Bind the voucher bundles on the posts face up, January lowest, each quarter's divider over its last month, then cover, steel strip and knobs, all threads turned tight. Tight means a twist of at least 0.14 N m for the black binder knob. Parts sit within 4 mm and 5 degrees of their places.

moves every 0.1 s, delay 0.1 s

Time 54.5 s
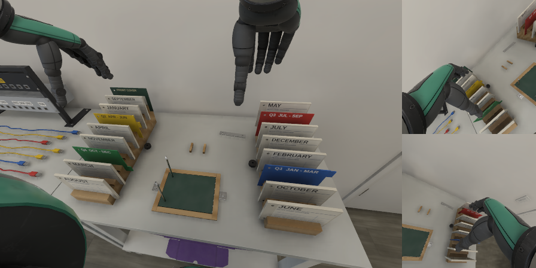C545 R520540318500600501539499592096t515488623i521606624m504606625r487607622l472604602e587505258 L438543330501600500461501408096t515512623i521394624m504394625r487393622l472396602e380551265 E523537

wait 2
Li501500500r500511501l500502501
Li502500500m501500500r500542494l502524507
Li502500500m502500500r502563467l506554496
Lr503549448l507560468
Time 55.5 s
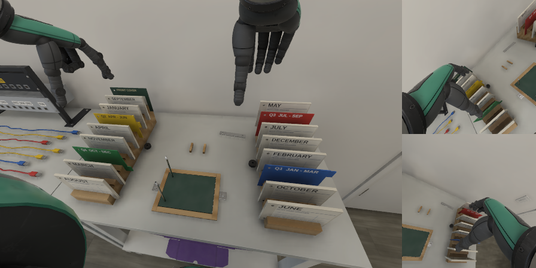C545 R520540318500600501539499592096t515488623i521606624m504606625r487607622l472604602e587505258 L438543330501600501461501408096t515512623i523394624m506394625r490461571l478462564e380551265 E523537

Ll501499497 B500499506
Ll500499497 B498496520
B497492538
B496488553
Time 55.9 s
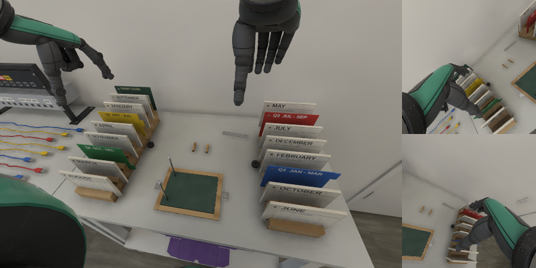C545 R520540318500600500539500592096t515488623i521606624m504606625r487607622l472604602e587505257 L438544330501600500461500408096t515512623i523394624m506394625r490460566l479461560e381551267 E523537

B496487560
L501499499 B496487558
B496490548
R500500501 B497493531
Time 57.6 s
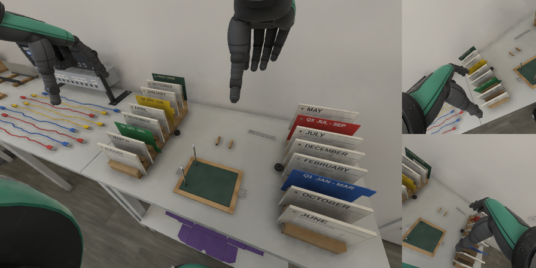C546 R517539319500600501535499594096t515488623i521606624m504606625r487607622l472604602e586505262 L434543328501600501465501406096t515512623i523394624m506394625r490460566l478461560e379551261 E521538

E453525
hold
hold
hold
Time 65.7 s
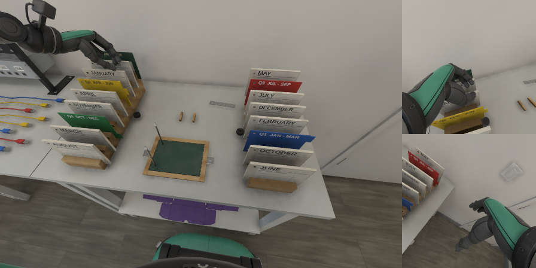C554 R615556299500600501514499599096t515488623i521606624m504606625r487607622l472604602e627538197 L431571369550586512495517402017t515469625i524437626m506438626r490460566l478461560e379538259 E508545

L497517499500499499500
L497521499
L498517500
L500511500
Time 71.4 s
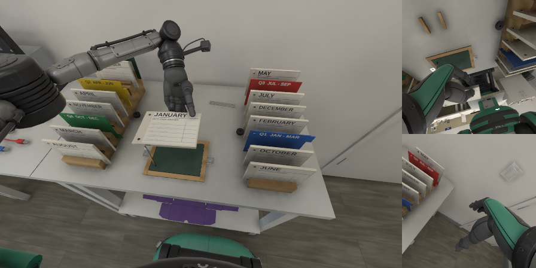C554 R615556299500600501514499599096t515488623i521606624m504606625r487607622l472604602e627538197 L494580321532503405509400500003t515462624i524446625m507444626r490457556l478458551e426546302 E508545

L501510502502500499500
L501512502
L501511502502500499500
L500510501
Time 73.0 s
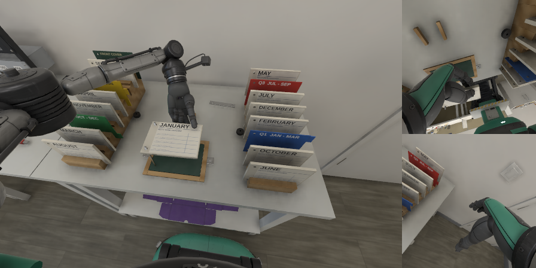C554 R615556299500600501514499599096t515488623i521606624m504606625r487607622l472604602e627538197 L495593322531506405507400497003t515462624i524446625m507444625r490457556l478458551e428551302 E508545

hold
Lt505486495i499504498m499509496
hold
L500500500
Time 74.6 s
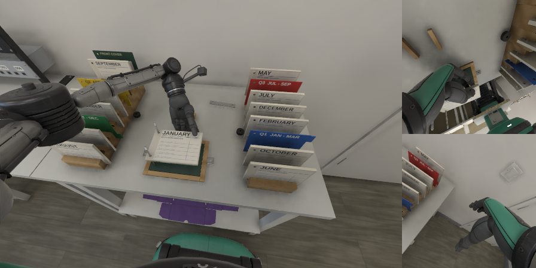C554 R615556299500600501514499599096t515488623i521606624m504606625r487607622l472604602e627538197 L495602322531499405491400498003t516462624i524445625m506445625r490457556l478458551e430557301 E508545

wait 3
L500499499500500499500
L500499499500500498500
L500500500500500498500
L501500500499500498500
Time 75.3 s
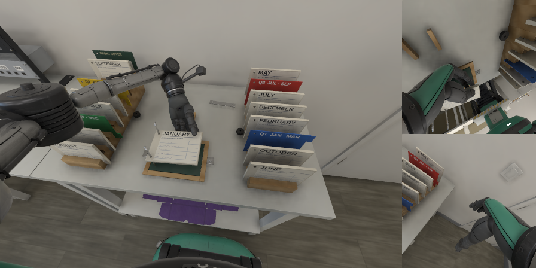C554 R615556299500600501514499599096t515488623i521606624m504606625r487607622l472604602e627538197 L495602322531498405488401499003t516462624i524445625m505445625r490457556l478458551e429558301 E508545

L501500499499500497500
hold
L501499500500500499500t502486495m500506498
hold
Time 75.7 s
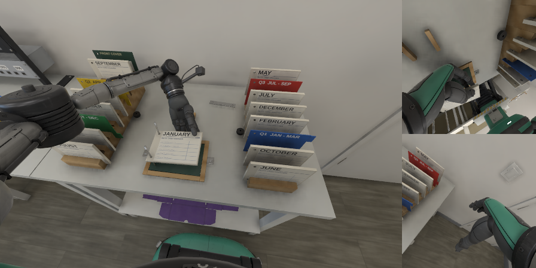C554 R615556299500600501514499599096t515488623i521606624m504606625r487607622l472604602e627538197 L495602322531496405485401499003t516462624i524445625m505445625r490457556l478458551e429558300 E508545

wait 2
L500500499500500499500
L500500499500500498500
L500500500499500498500
L499500500499500498500
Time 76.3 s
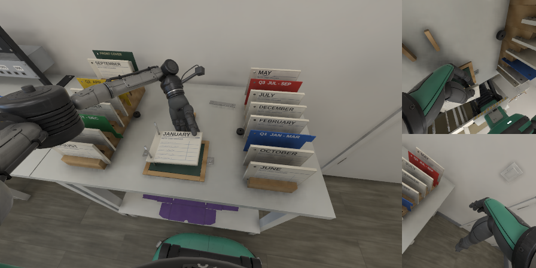C554 R615556299500600501514499599096t515488623i521606624m504606625r487607622l472604602e627538197 L495602322530496405483401499003t515462624i524445625m506445625r490457556l478458551e429559300 E508545

L499500500500500497500
L499500500500500497500
hold
L500499499
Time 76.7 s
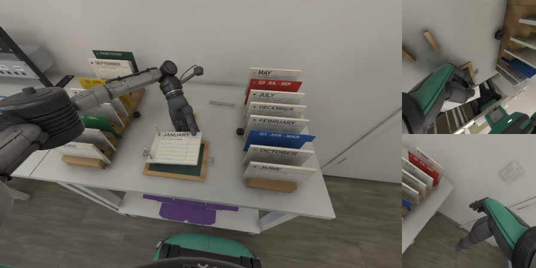C554 R615556299500600501514499599096t515488623i521606624m504606625r487607622l472604602e627538197 L494602322530494405480402500003t516462624i524445625m506445625r490457556l478458551e429559300 E508545

hold
hold
Lt502489497i499504499m500505498
Lt500496499i500501500m500502499
L500500501t500501500i500499500m500499500
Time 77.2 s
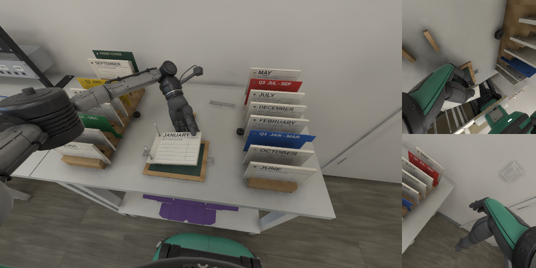C554 R615556299500600501514499599096t515488623i521606624m504606625r487607622l472604602e627538197 L494602322530494405479402500003t515462624i524445625m506445625r490457556l478458551e429559300 E508545

Lt500501500i500499500m500499500
Lt500501500i500498500m500498500
Lt500502500i500497500m500498500
L500499500t500505500i500495500m500494500r500501501l500501501
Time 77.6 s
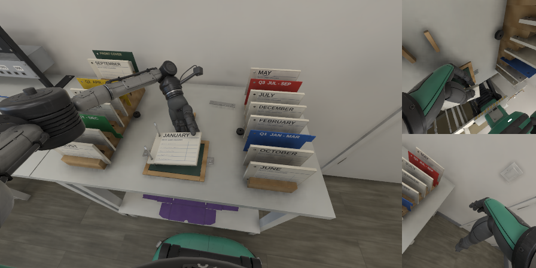C554 R615556299500600501514499599096t515488623i521606624m504606625r487607622l472604602e627538197 L494602322530494405480402500007t515464625i524443625m506443626r490457556l478458551e429560300 E508545

Lr500500503
Li500497500m500495499r500501504l501502505
Lm500499500r500502507l501501504
hold
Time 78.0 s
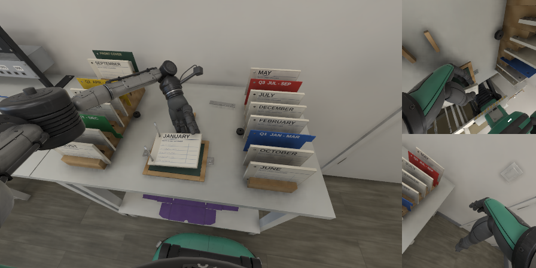C554 R615556299500600501514499599096t515488623i521606624m504606625r487607622l472604602e627538197 L494602322530494405480402500017t515469625i524438626m506437625r490458559l478460553e429559300 E508545

Lr500501505l500501504
L501499502501500500500r500500502
L501498508507500499500r500500502l501501502
L502496514514500498500l501500501
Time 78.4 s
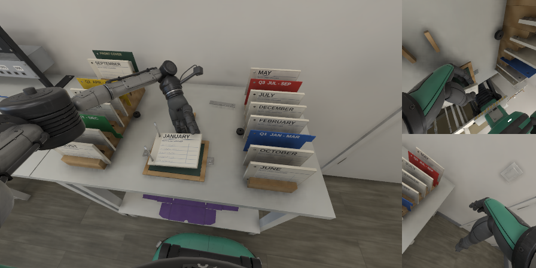C554 R615556299500600501514499599096t515488623i521606624m504606625r487607622l472604602e627538197 L495602323530494405480402500018t515469625i524437626m506436626r490460565l478461558e429559300 E508545

L503493516518500498500
L504488514518499498500
L507475507518498498500m501501499
L510462500518497498500e474477497
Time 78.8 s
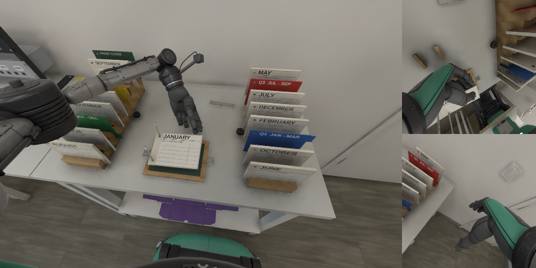C554 R615556299500600501514499599096t515488623i521606624m504606625r487607622l472604602e627538197 L496600329531515406477405478018t515469625i524437625m506436626r490460566l479461559e426555300 E508545

L513454497519497499500
L514456496519496499500
L518462496518496499500
L520470495517496499500
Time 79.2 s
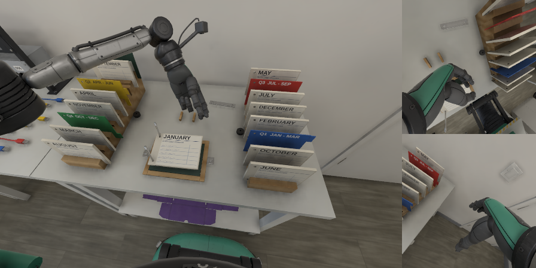C554 R615556299500600501514499599096t515488623i521606624m504606625r487607622l472604602e627538197 L501584329535539415477415452017t515469625i524437625m507437625r490460566l479461559e417546299 E508545

L514483497511498499500
L505494499
hold
hold
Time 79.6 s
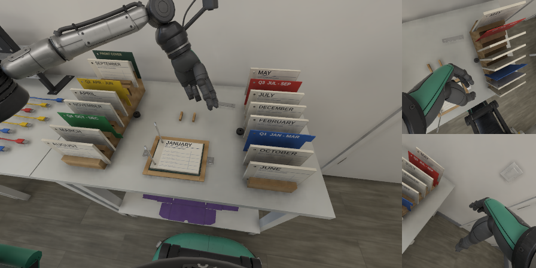C554 R615556299500600501514499599096t515488623i521606624m504606625r487607622l472604602e626538197 L507576328538552424478425438017t515469625i524437625m507437625r490460566l479461559e414542299 E508545

L513495497507499499500
L527490493514497499500e503490502
L535489491518496499500e507487504
L536491492518496499500e510488505
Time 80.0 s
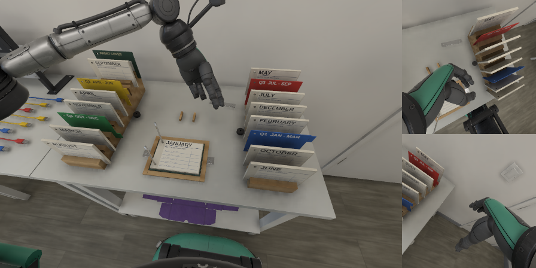C554 R615556299500600501514499599096t515488623i521606624m504606625r487607622l472604602e627538196 L512575327540559429479431431017t515469625i524437625m507437625r490460566l479461559e415540299 E508545

L536492492519496499500e513489506
L536493492519496499500e516488507
L536493492519496499500
L536493492518497499500
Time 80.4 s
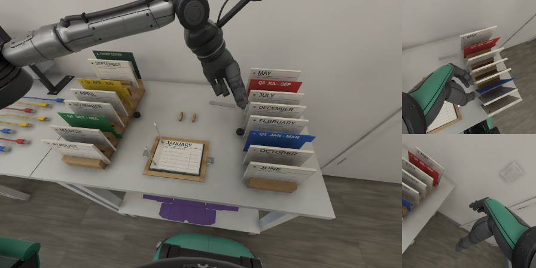C554 R615556299500600501514499599096t515488623i521606624m504606625r487607622l472604602e627538197 L527572324544574450483452414017t515469625i524437625m507437625r490460566l479461559e421535302 E508545

L536493492519497498500
L535496492519496498500
L535500492519496499500
L534506492518496499500e536493505
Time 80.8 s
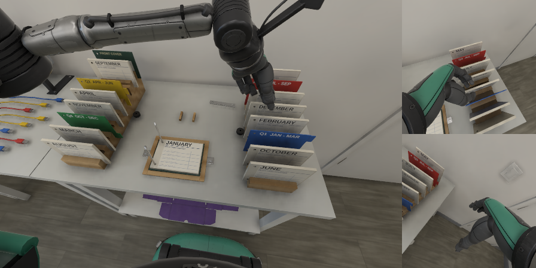C554 R615556299500600501514499599096t515488623i521606624m504606625r487607622l472604602e627538197 L543570322547584473487477404017t515469625i524437625m507437625r490460566l479461559e431531305 E508545

L534512492518496499500e538495503
L532516493518496498500
L529516493517497498500
L523515494514497499500
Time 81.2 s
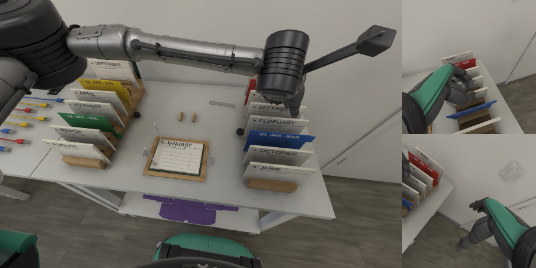C554 R615556299500600501514499599096t515488623i521606624m504606625r487607622l472604602e626538197 L557575320549587498492503400017t515469625i524437625m507437625r490460566l479461559e447530306 E508545

L513509497508498500500
L504503499503499500500
hold
hold
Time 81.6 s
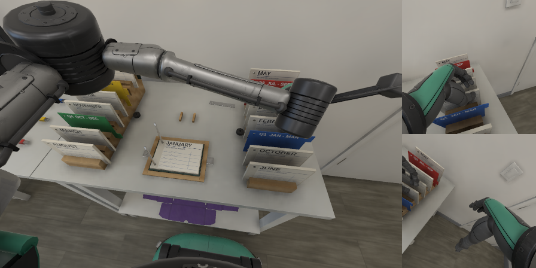C554 R615557299500600501514499599096t515488623i521606624m504606625r487607622l472604602e626538197 L563579319549586511495516401017t515469625i524437625m507437625r490460566l479461559e455532306 E508545

hold
hold
L500507501500500499500
L500515502
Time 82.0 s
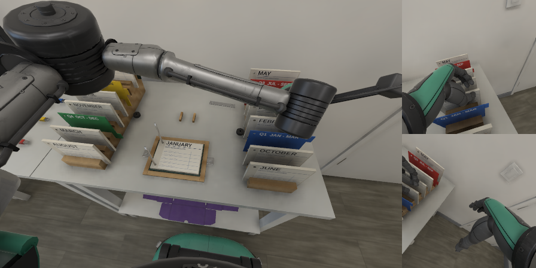C554 R615556299500600501514499599096t515488623i521606624m504606625r487607622l472604602e626538197 L563579319549586511495516401017t515469625i524437625m507437625r490460566l479461559e455532306 E508545

L500519502e502507500
L500516501
L500509500
L500504499
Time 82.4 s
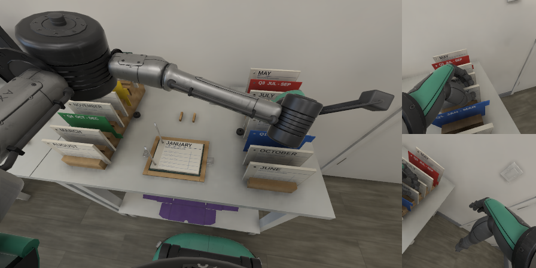C554 R615556299500600501514499599096t515488623i521606624m504606625r487607622l472604602e627538197 L563586320550586511495516401017t515469625i524437625m507437625r490460566l479461559e456535306 E508545

hold
Lt500497500i500503500m499502501
Lt500495500i500505500m499504501
Lt500495500i500505500m500505500
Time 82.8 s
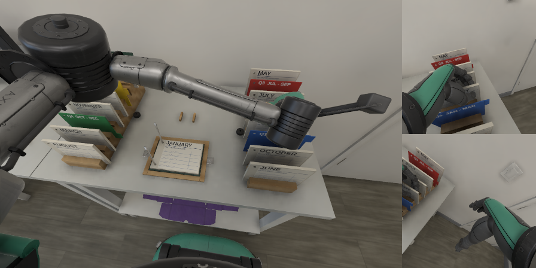C554 R615556299500600501514499599096t515488623i521606624m504606625r487607622l472604602e627538197 L564587320550586511495516401014t515468625i524439626m506438626r490460566l479461559e456535306 E508545

Lt500495500i500506500m500506500
Lt500495500i500506500m500506500
Lt500497500i500506500m500506500
Lt500496499i499503499m500502499
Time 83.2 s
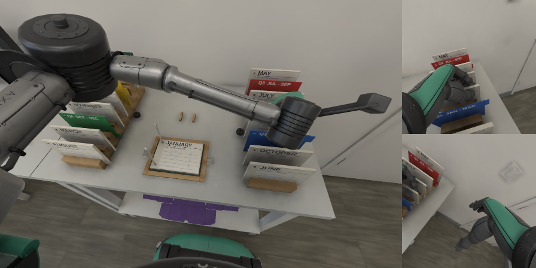C554 R615556299500600501514499599096t515488623i521606624m504606625r487607622l472604602e627538197 L563586320550586511495516401004t515463625i524444626m506444626r490460566l479461559e456535306 E508545

Lt501490496i498504497m500503497r500500498l500499499
Lt501485494i498506497m499506496r500500497l500500497
Lt502485494i498507497r500500497l501500497
Li499508497m499507497r500500497l501500497
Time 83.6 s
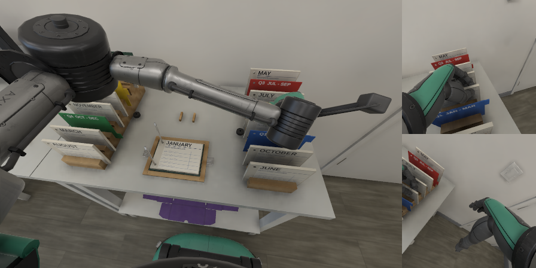C554 R615556299500600501514499599096t515488623i521606624m504606625r487607622l472604602e626538197 L564587320550586511495516401003t515462624i524444626m506444625r490460564l479461557e456535306 E508545

Lr500500497
Lr500500497l500500498
hold
Lt501486495r500500497l500499498
L499500500
L499498500
L499486500r500499498l500499499
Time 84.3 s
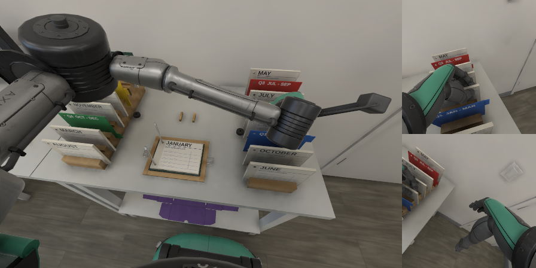C554 R615556299500600501514499599096t515488623i521606624m504606625r487607622l472604602e627538197 L563587320550586511495516401002t515462624i524445625m506445625r491460559l479460553e456535306 E508545

L500471500
L500459500497500500500e496480500
L499454501493500501500r499499499l500499499e496476499
L497451502489500502500e495476498
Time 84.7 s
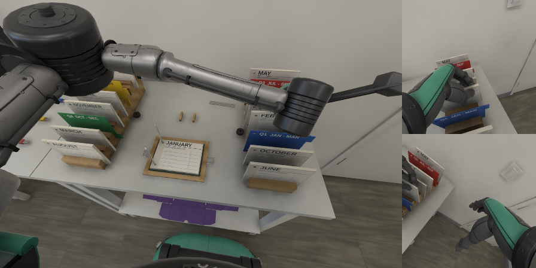C554 R615556299500600501514499599096t515488623i521606624m504606625r487607622l472604602e627538197 L563576320550586510495514401002t515462624i524445625m506445626r491459557l479459552e455531306 E508545

L493453502485500503500
L485467503483501503500t502486495m500507496r500498499
L478483503481501503500
L472496504480501503500
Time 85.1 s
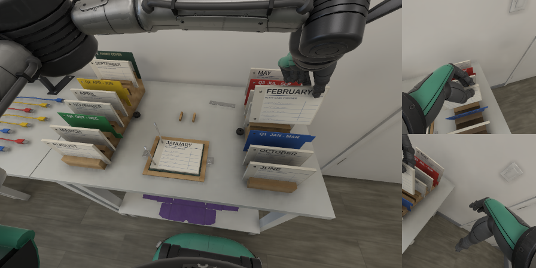C554 R615556299500600501514499599096t515488623i521606624m504606625r487607622l472604602e626538197 L560559320547588492495494400002t515462624i524445625m506444626r490458556l478458551e451523306 E508545

L470504504480501504500
L469508504481501504500
L469508503481501504500
L469508504481501504500e481509499
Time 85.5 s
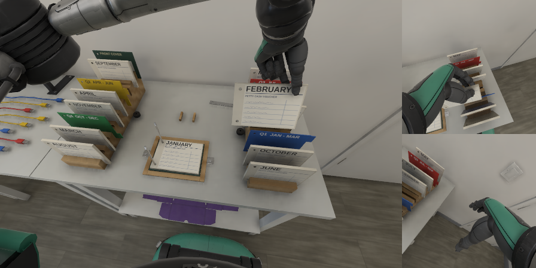C554 R615556299500600501514499599096t515488623i521606624m504606625r487607622l472604602e627538197 L548559320543584467494466406002t515462624i524446625m506444625r490457556l478458551e442528306 E508545

L469509504480501504500e482509498
L469509504480500503500
L469509503480501503500
L469511503481501504500
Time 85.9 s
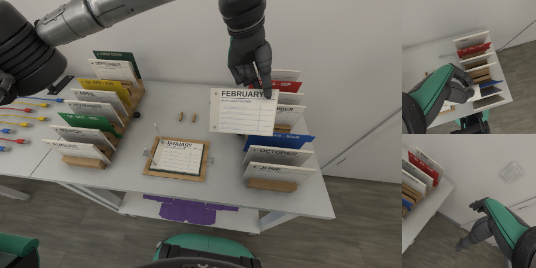C554 R615556299500600501514499599096t515488623i521606624m504606625r487607622l472604602e627538197 L535563321539573445495441419002t514462624i524446625m506444626r490457556l478458551e434532305 E508545

L470511503481501504500
L471513503481501504500
L471514503480501504500
L471515502480501504500
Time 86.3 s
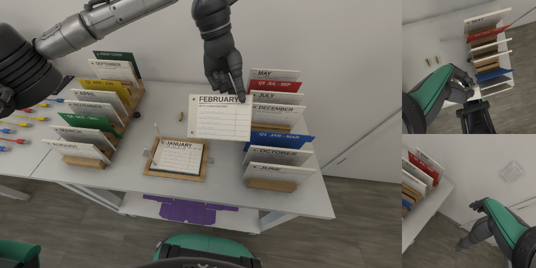C554 R615556299500600501514499599096t515488623i521606624m504606625r487607622l472604602e627538197 L522567322535557426498421438002t514462624i524446625m506443626r490457556l478458551e429538304 E508545

L471516502481501504500t504486495i498506498m499509495
L471516502481501504500
L471517502481501504500
L472518502481501503500
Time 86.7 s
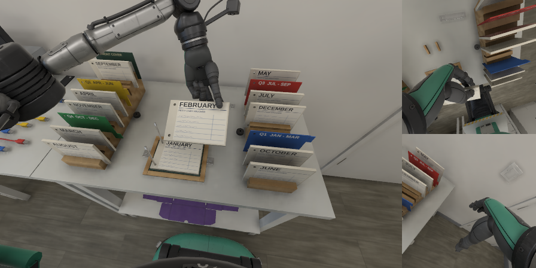C554 R615556299500600501514499599096t515488623i521606624m504606625r487607622l472604602e627538197 L510573322532535412501407463002t514462624i524446625m506444625r490457556l478458551e427544303 E508545

L473518502481501503500e501509499
L475516501483501503500e501504500
L479512501486501503500e502501501
L488507500492501502500e502500501
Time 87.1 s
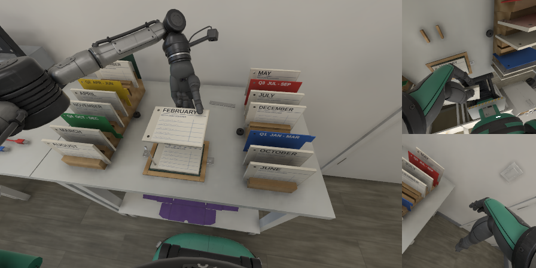C554 R615556299500600501514499599096t515488623i521606624m504606625r487607622l472604602e627538197 L498579322530512405505401489002t514462624i524446625m506444625r490457556l478458551e427547303 E508545

hold
hold
hold
hold
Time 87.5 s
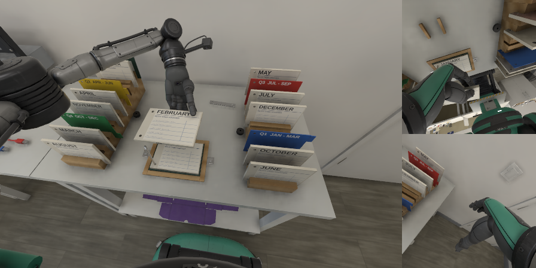C554 R615556299500600501514499599096t515488623i521606624m504606625r487607622l472604602e627538197 L495581322529505405506400496002t514462624i524446625m506444625r490457556l478458551e427547303 E508545

L499504500499498501500
L499509499499496502500
L498512498499495502500
L499512498499496501500
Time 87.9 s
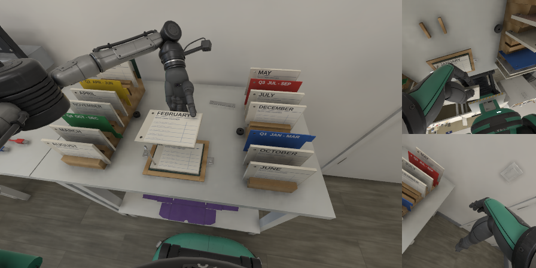C554 R615556299500600501514499599096t515488623i521606624m504606625r487607622l472604602e627538197 L495582322532505405507400497002t514462624i524446625m506444625r490457556l478458551e427548302 E508545

L499510499499497501500
L500509500
L500508500
L500508499500499500500
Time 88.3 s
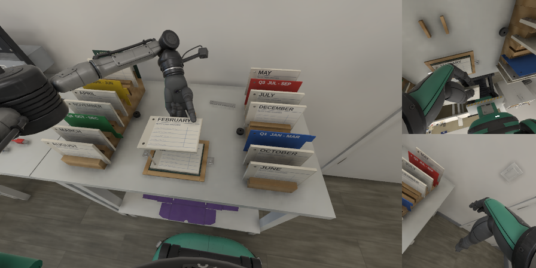C554 R615556299500600501514499599096t515488623i521606624m504606625r487607622l472604602e627538197 L495587322536505407509400499002t514462624i524446625m506444625r490457556l478458551e425550302 E508545

L499508499
L499508500500498500500
L500508500
L500507500500500500500
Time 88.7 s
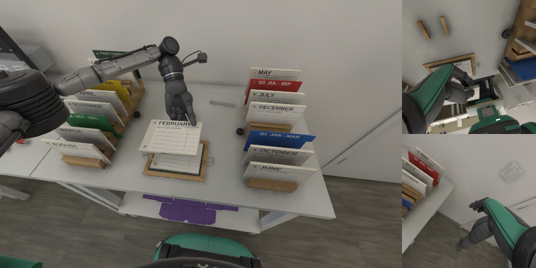C554 R615556299500600501514499599096t515488623i521606624m504606625r487607622l472604602e627538197 L495591322537504407509400499002t514462624i524446625m506444625r490457556l478458551e425552301 E508545

L501505500500501500500
L501502500500502500500t504485495m500508497
L500501500500502500500
L500500500500502500500
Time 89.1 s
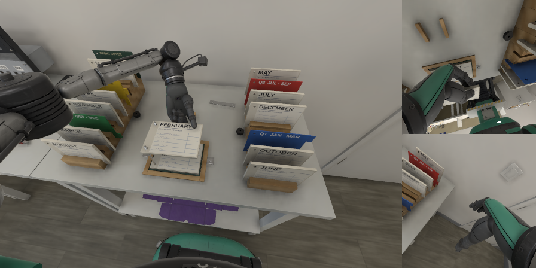C554 R615556299500600501514499599096t515488623i521606624m504606625r487607622l472604602e627538197 L495593322536504407509400499002t514462624i524446625m506444625r490457556l478458551e426553301 E508545

hold
hold
hold
L500503500
